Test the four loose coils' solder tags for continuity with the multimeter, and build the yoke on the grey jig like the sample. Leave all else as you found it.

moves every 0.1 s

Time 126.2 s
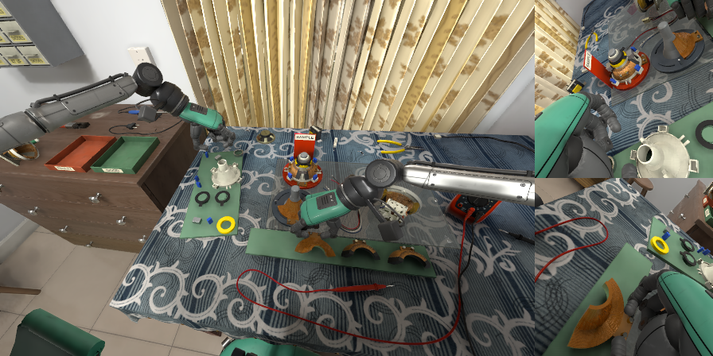C547 R518616307497600493400498505014t517525608i518565608m506545563r490541557l478542552e602540261 L456592362500600499401500489024t517480607i517426608m506457574r490460566l479461559e390540291 E518536

hold
R500499500
Rt503527483r500502499
hold
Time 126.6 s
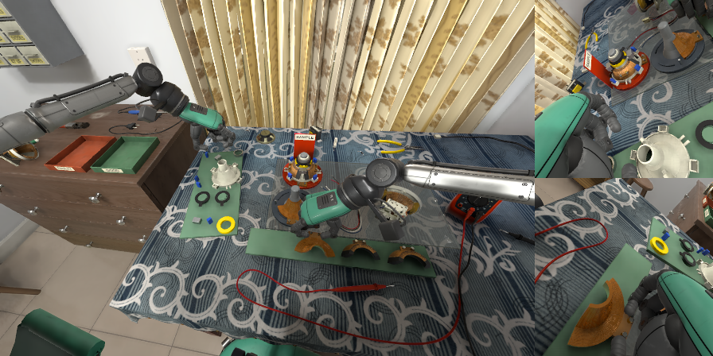C547 R517616307497600493400498505014t518526608i518566608m506545563r490543556l478542551e602540260 L456592362500600499401500489024t517480607i517426608m506457574r490460566l479461559e390540291 E518536

hold
R499492504501500500500
R498484509503500499500
R497475514505500498500e497483504
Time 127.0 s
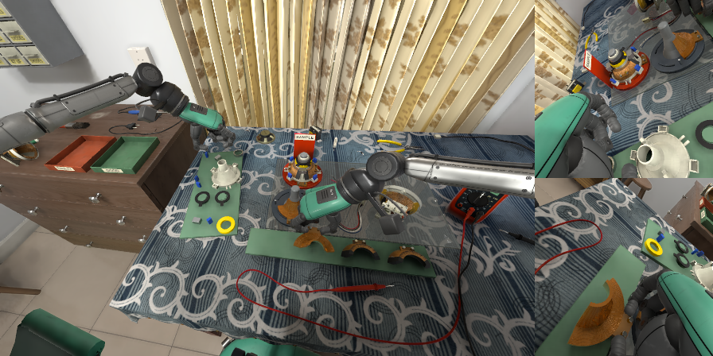C547 R517612309498600495400498505014t518526608i518566608m506545563r490543556l478542551e602539261 L456592362500600499401500489024t517480607i517426608m506457574r490460566l479461559e390540291 E518536

R497471516506501497500e495479505
R496469519507501497500e494480505
R495470521507501497500e492482506
R495474524507500497500
